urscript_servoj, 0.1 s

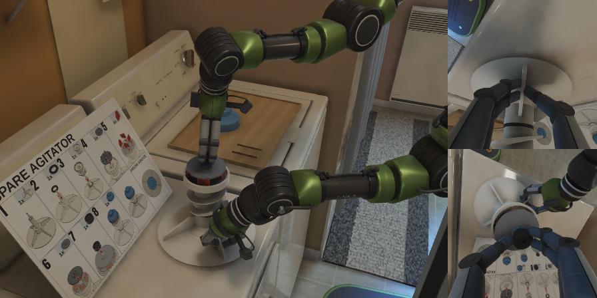R joints -46 56 41 -23 -103 -62, 575 273 227, 1 31 -95, -28 91 29, 24, tips 0 -22 144, 12 18 147, -12 20 147. L joints 25 -3 96 15 -47 -162, 526 339 39, 28 -36 -89, 78 62 0, 0, tips 0 9 145, 12 -8 146, -12 -8 146. Torso joints 812. Base. Camera 341 1038 776, 21 -80 -56, -97 -26 1
servoj([-0.8050, 0.9753, 0.7094, -0.4006, -1.7942, -1.0823]) # right
rq_move(206) # right
set_thumb([0.000, -0.022, 0.144]) # right
set_index([0.012, 0.018, 0.147]) # right
set_middle([-0.012, 0.020, 0.147]) # right
servoj([0.4365, -0.0607, 1.6751, 0.2567, -0.8280, -2.8260]) # left
rq_move(255) # left
set_thumb([0.000, 0.009, 0.145]) # left
set_index([0.012, -0.008, 0.146]) # left
set_middle([-0.012, -0.008, 0.146]) # left
set_torso([0.812])
set_base([0.000, 0.000, 0.0000])

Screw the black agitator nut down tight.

servoj([-0.7978, 1.0014, 0.6595, -0.2192, -1.9524, -0.5138]) # right
rq_move(237) # right
set_thumb([0.000, -0.017, 0.143]) # right
set_index([0.012, 0.011, 0.144]) # right
set_middle([-0.012, 0.013, 0.145]) # right
servoj([0.4376, -0.0622, 1.6794, 0.2574, -0.8290, -2.8258]) # left
rq_move(254) # left
set_thumb([0.000, -0.016, 0.131]) # left
set_index([0.012, 0.015, 0.133]) # left
set_middle([-0.012, 0.015, 0.132]) # left
set_base([0.000, 0.000, 0.0002])
